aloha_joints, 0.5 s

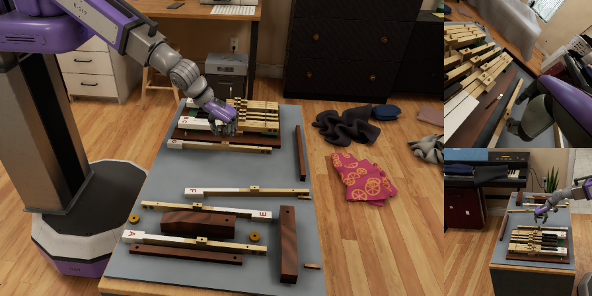R joints 21 64 52 25 -31 -39, 607 -154 75, 0 0 -100, 100 0 0, 14, tips 15 25 122, 15 71 123, 7 36 87, -8 31 78, -18 32 70. Torso joints 688. Base. Camera 697 -987 663, -9 79 -61, 99 12 0
[0.363, 1.109, 0.052, 0.436, -0.536, -0.678, 0.15, 0.015, 0.025, 0.122, 0.015, 0.071, 0.123, 0.007, 0.036, 0.087, -0.008, 0.031, 0.078, -0.018, 0.032, 0.070, 0.688, 0.000, 0.000, 0.000]

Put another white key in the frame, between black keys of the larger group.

[0.360, 1.089, 0.058, 0.449, -0.516, -0.691, 0.15, 0.015, 0.024, 0.122, 0.015, 0.071, 0.123, 0.007, 0.036, 0.087, -0.008, 0.031, 0.078, -0.018, 0.032, 0.070, 0.688, 0.000, 0.000, 0.000]
